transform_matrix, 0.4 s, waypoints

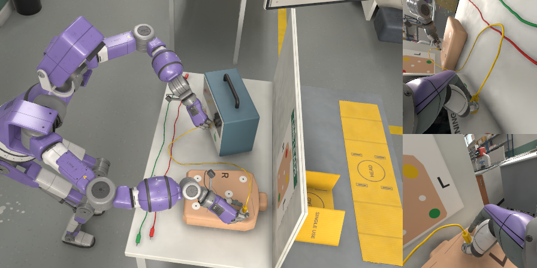R 821 -265 90, 64 46 -61, 58 -81 -1, 16, tips 15 25 124, 15 69 126, 6 43 74, -10 40 66. L 645 150 55, 52 35 -78, -37 91 17, 0, tips 23 -37 124, 16 -59 125, 6 -45 63, -10 -43 55. Base. Camera 704 -997 1353, -4 64 -77, 99 13 5
right matrix: 0.502 0.580 0.642 0.821 0.352 -0.815 0.461 -0.265 0.790 -0.006 -0.613 0.090; gripper: 0.016; thumb: 0.015 0.025 0.124; index: 0.015 0.069 0.126; middle: 0.006 0.043 0.074; ring: -0.010 0.040 0.066
left matrix: -0.772 -0.365 0.520 0.645 -0.194 0.915 0.354 0.150 -0.605 0.172 -0.777 0.055; gripper: 0.000; thumb: 0.023 -0.037 0.124; index: 0.016 -0.059 0.125; middle: 0.006 -0.045 0.063; ring: -0.010 -0.043 0.055
base: 0.000 0.000 0.000

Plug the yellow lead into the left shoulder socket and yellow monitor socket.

right matrix: 0.502 0.580 0.641 0.822 0.352 -0.815 0.461 -0.265 0.790 -0.006 -0.613 0.089; index: 0.015 0.069 0.125; ring: -0.010 0.041 0.065
left matrix: -0.774 -0.368 0.515 0.645 -0.191 0.912 0.363 0.150 -0.604 0.183 -0.776 0.055; gripper: 0.002; thumb: 0.024 -0.035 0.124; index: 0.016 -0.061 0.125; ring: -0.010 -0.044 0.056
